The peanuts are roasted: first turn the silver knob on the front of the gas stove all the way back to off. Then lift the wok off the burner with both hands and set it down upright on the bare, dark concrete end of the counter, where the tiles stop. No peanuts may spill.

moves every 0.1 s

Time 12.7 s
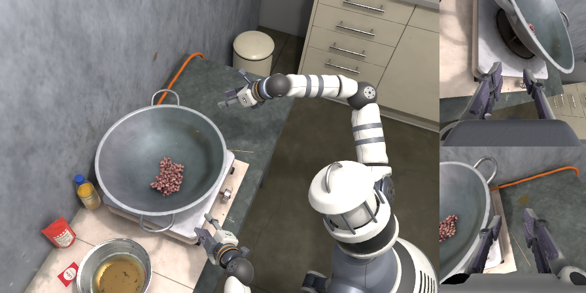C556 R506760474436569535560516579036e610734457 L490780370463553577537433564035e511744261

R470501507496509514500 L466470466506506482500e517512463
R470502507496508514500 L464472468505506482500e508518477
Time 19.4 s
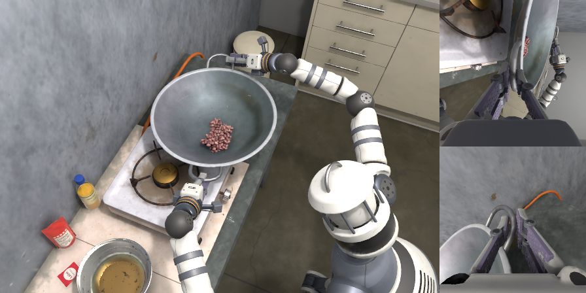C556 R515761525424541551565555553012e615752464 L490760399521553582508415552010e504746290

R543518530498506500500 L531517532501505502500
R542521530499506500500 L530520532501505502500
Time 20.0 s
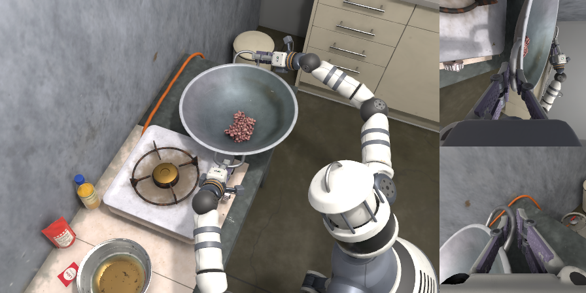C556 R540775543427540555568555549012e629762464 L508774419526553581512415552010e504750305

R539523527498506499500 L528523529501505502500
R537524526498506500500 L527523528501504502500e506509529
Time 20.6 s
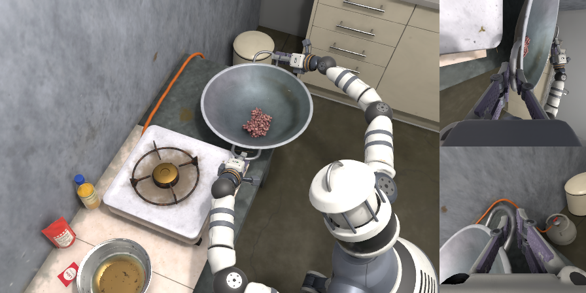C556 R560790557430540560570556545012e634766464 L522789435530553579515415551010e508755321

R519521515 L514521515501503502500
R514520511 L511518511
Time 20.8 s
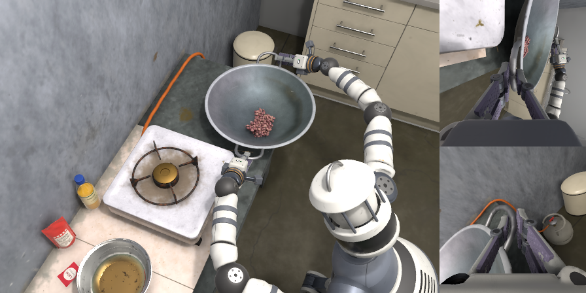C556 R564794559431540560571556544012e634766464 L524793438531553579516415551010e509758324

R509517508 L507516507
R505515505498502500500 L505514504
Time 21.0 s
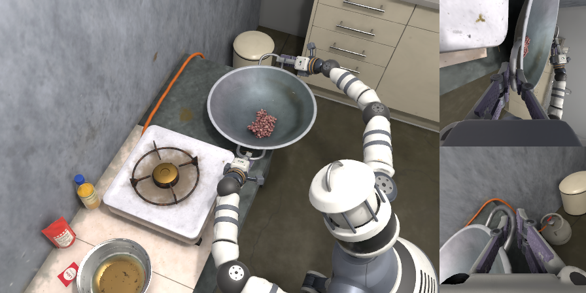C556 R566797561431540561571556544012e633767464 L526796440531553579516415551010e510760326

R502511503 L502510502
R500508502 L501507500
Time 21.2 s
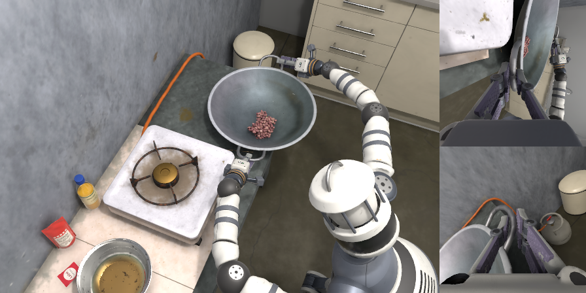C556 R566799561431540561571556543012e632767464 L526798440531553579516415551010e510762327

R500504501499502499500 L501503499
R500503500 L501502499
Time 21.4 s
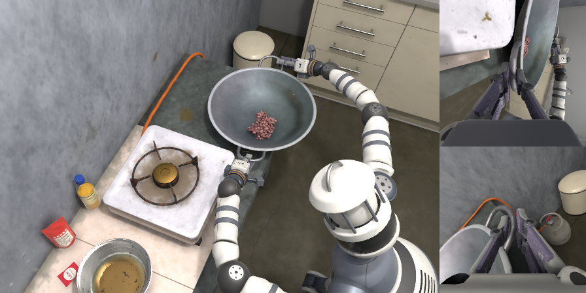C556 R566800561432540561571556543012e632768464 L526799440531553579516415550010e510763327

hold
L500500499
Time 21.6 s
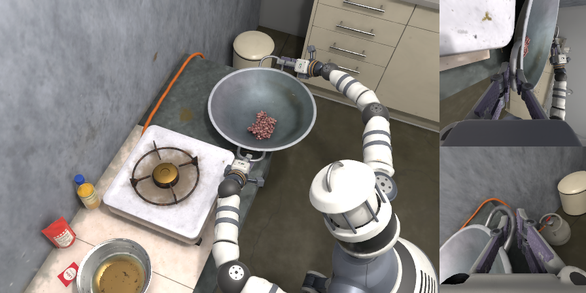C556 R566800561432539562571556543012e632768464 L526800440531553579516415550010e510763327

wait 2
R500498499500500500500 L500498499500500500500
hold
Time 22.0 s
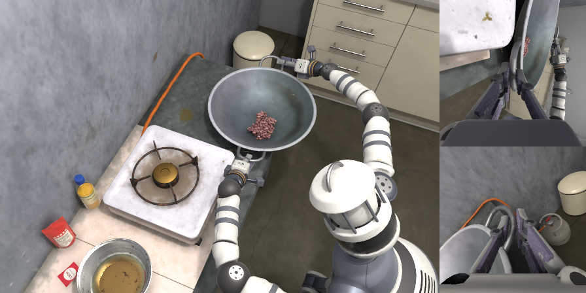C556 R566800561431539562571555544012e633768464 L526800440531553579516415551010e510763327

hold
hold
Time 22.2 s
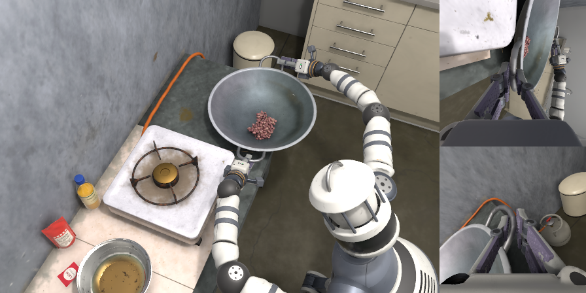C556 R566800561431539561571555545012e633768464 L526800440531553579515415551010e510763327

R501497499500500500500 L500498499500500500500
hold
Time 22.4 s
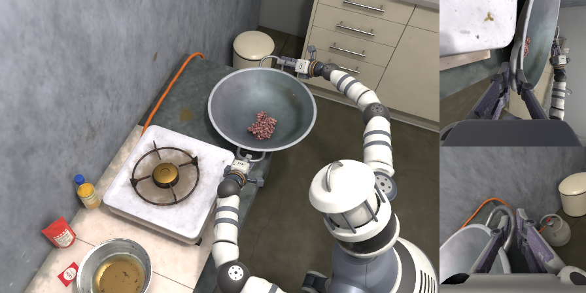C556 R566800561431539561570555545012e633768464 L526800440531553579515415551010e510763327

hold
hold
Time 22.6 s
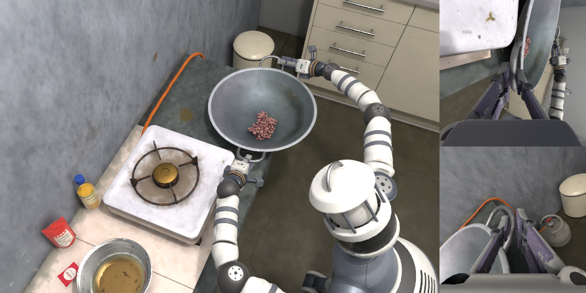C556 R567800560430538561570554546012e633768464 L526800440531553579514415551010e510763327

hold
R499501501499502500518 L501499500501500501520
hold
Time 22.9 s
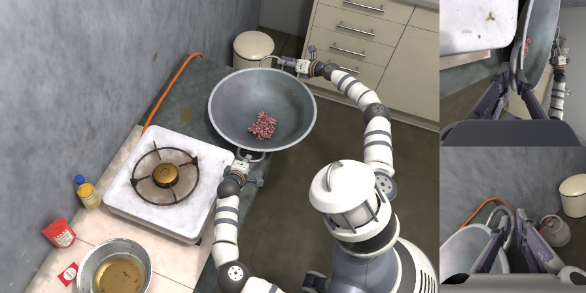C556 R567800560430538561570554546012e633768464 L526800440531553579514415551010e510763327

hold
hold
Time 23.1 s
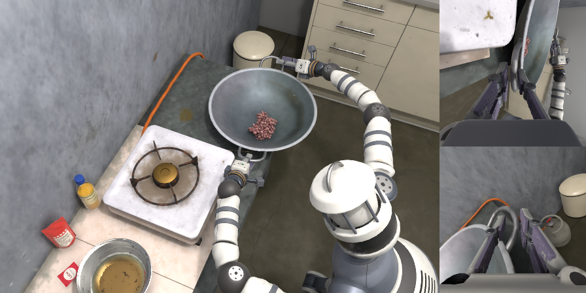C556 R566799560431538561570555545030e633768464 L526799440531553579515415551025e510763327

R500502501499501500500
hold
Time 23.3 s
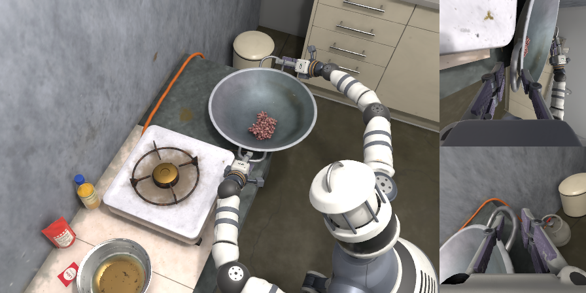C556 R566800561431538562571555545030e633768464 L526800440531553579515415551030e510763327

R501501499498500500500 L499499498500501501500
R502501498497501499500 L498496495500501502500
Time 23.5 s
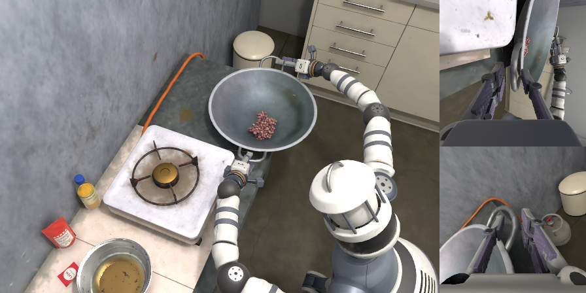C556 R567800560431539561571556544030e633768464 L526799439531553579516415550030e510763327

R506499496497502499500 L495491489501501502500
R512494490 L492486482
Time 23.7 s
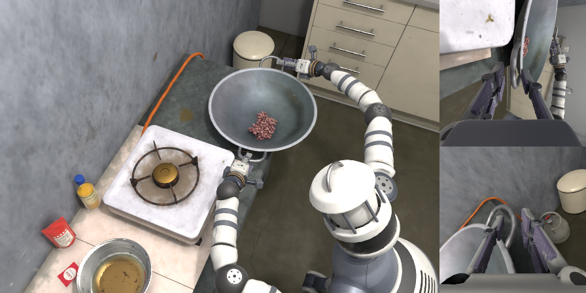C556 R568800559433541561572556542030e634768464 L525797437531553579517415550030e509762325

R517489485 L491481474
R519485483 L491478467
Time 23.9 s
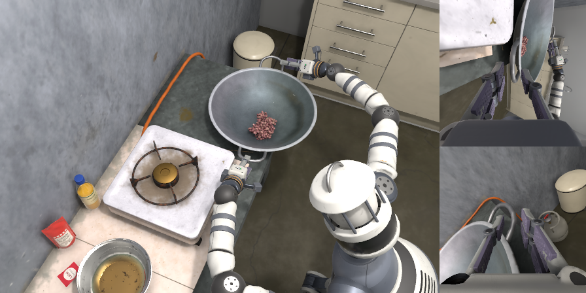C556 R571797556433541562572556541030e640768462 L523793431530552580518415549030e507760320

R520482482 L490476461499501500500
R521477482 L490474455e490483455
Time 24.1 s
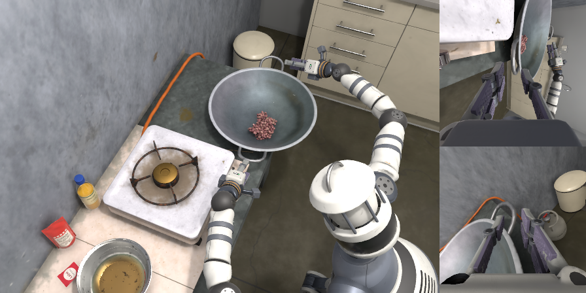C556 R575793553433541562572556541030e646770459 L521789423530553579518415550030e505757312

R522472482500500500518 L492473453500501500533e493482453
R521468484 L493473452
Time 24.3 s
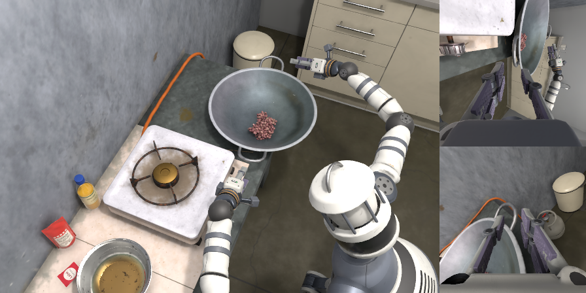C556 R579789550433541562572556541030e652771456 L520785416530553579518415550030e503753302

R517470487500499500540 L495475460500501500540
R512479491499499500540 L496484470499501499540
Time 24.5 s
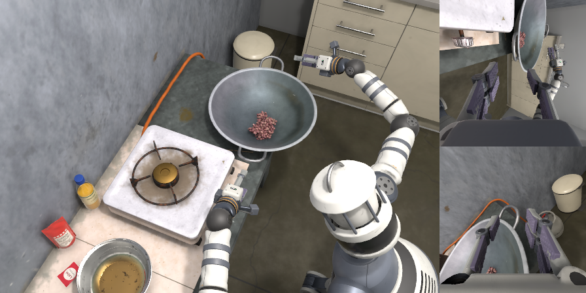C556 R583782547433541562572556541059e655771454 L518779406530553579518415549065e503750294

R507487495499499500540 L498490483499501499540
R502494498500499500540 L499495493499500499540
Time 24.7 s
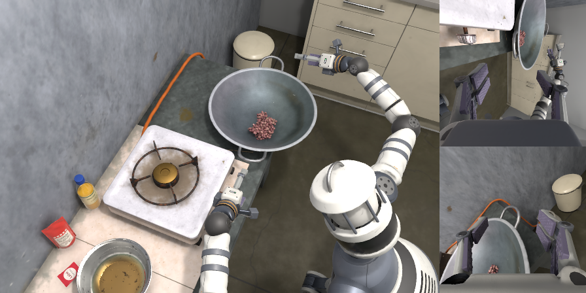C556 R585780546433541561572556541095e656771454 L518777403531553579518415550095e503750290

R500498499500500500534 L500499499500500500535
hold
